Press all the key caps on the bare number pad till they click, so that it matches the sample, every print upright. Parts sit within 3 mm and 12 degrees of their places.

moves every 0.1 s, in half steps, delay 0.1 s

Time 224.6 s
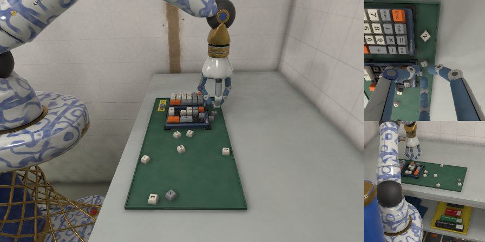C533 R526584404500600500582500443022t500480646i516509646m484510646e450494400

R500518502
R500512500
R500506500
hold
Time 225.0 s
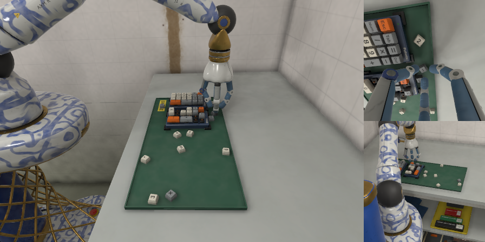C533 R526587404500600500579500439026t500479647i518510647m482511647e450495401

hold
R500508500
R500518500
R500518500
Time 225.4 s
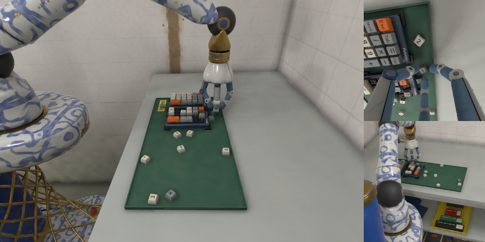C533 R526589405500600500579500439026t500479647i518510647m482511647e451496401

R500512500
hold
hold
hold
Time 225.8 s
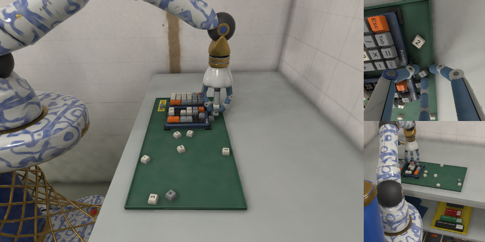C533 R526591405500600500579500439026t500479647i518510646m482511647e451497401

Rt500505500i496498500m504497500
R500500500
Rt500505500i496498500m504497500
Rt500505500i496497500m505497500
Rt500501500i496497500m501500500
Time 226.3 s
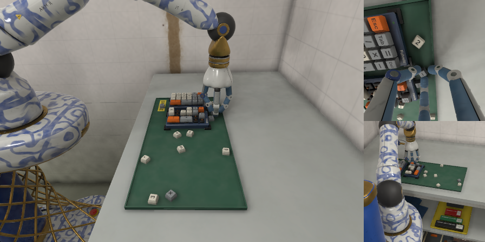C533 R526591405500600500580500439016t500484647i514508647m486508647e451497401

Rt500500499i496497500
Rt500499499i495498500
Ri495498500m500499499
Ri495498500
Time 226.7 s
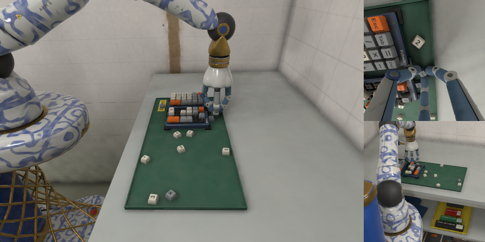C533 R526591405500600500579500439013t500483647i509505647m486509647e451497401

Ri495497500
Rt500503499i496498498m505497498
Rt500504499i497498497
Ri497498497m506497498
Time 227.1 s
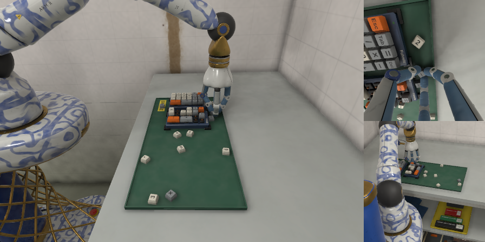C533 R526591405500600500580500439010t500484646i506503646m487508646e451497401

hold
Rm504497498
hold
hold
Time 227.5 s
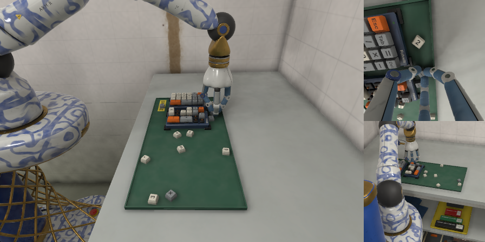C533 R526591405500600500579500439009t500484647i506503646m487508646e451497401

hold
R500492498t500502499i499500499m502498499
R500486498t500501500i499500500m500500501
R500482500t500499500i501501500m499501500
R500482500t500498500i502501500m499501500
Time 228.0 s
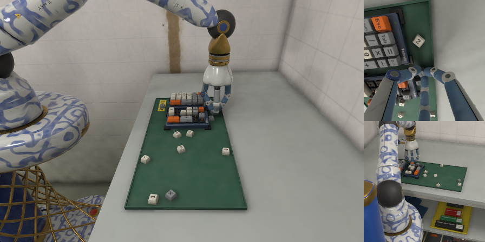C533 R526588404500600500580500439011t500484647i506504646m486509647e451496401

Rt500497500m498501499
R500496500500502500500t500497500i503501500m497501500
Rt500496500i509505501m496502500
Rt500498500i510506501m497501500
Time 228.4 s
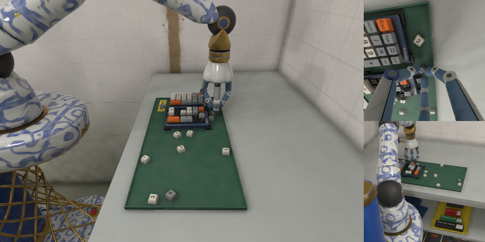C533 R526587404500600500579500439018t500480647i510505646m484510647e450495401

hold
hold
R500494500
R500490500
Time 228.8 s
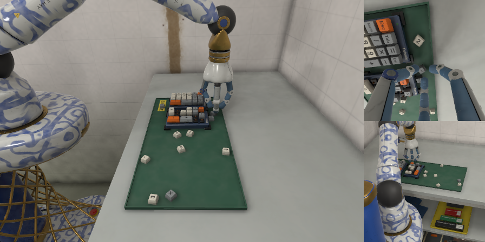C533 R526587404500600500579500439026t500479647i518510647m482510647e450495401

hold
R500496500
hold
hold
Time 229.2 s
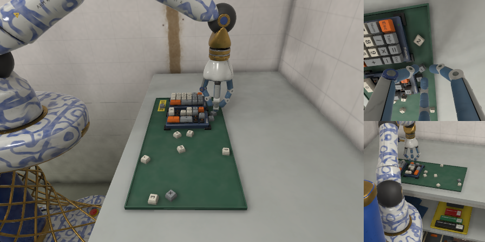C533 R526585405500600500579500439026t500479647i518510647m482510647e450494401

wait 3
R500500500500498500500
hold
R500500500500496500500
R500500500500492500500
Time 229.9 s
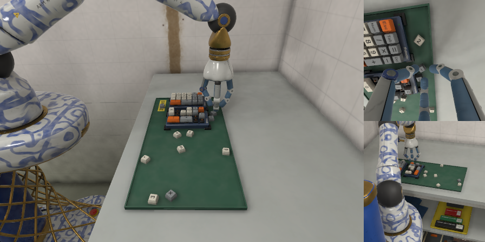C533 R527586405500600500580500440026t500479647i518510647m482510647e450494401

R500500500500492500500
hold
R500502502500498500500
R500506502500498500500
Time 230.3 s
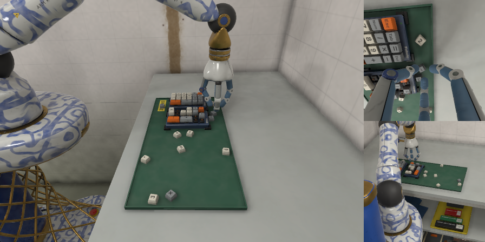C533 R527586405500600500582500443026t500479647i518510647m482510647e450495400

R500508500
R498506500e498504509
hold
R500500500
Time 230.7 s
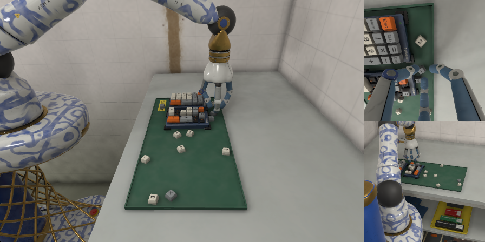C533 R526587405500600500583500444026t500479647i518510647m482510647e450495402

hold
hold
hold
R498494499t500497500i503502500m497502500
R495490497
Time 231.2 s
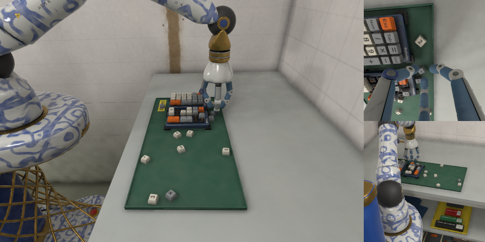C533 R526587405500600500583500444027t500478647i518511647m482511647e450495401

R493490498
R491494496500502500500
R493498496
R495500497
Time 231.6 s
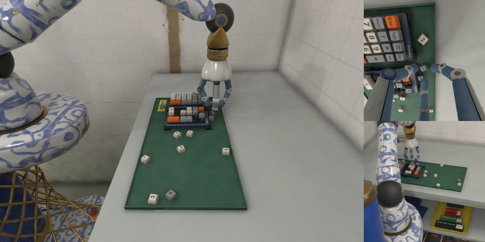C533 R525585404500600500582500443032t500476647i521512647m479512647e449493401

R498500499
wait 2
Rt500502499i498498499m502499499
R502500501t500506498i493496497m506496497
R505500503t500502499i498499499m501499499
